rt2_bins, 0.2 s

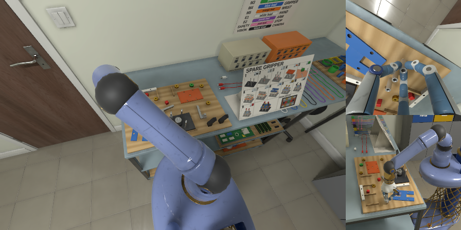R 529 254 62, 1 0 -100, 100 -1 1, 9, tips 0 -12 146, 11 6 145, -11 8 146. Base. Head -15 57. Camera 7 133 728, 52 -14 -84, -27 -96 0

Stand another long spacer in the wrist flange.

0 128 128 146 128 128 128 234 128 128 128 128 128 128 128 128 128 128 128 128 128 128
